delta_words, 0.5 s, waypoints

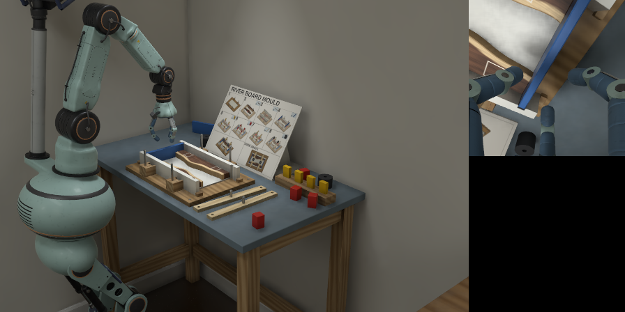R -272 819 2238, 3 100 -4, -62 5 78, 56, tips 0 -38 146, 30 18 146, -30 18 146. Base. Camera 931, 0 37 93, 100 0 0

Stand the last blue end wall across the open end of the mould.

R right 71 down 12 away 148 tipaway 3 cw 28 tipleft 1 open 3t500501500i502501500m497500500 B500500500
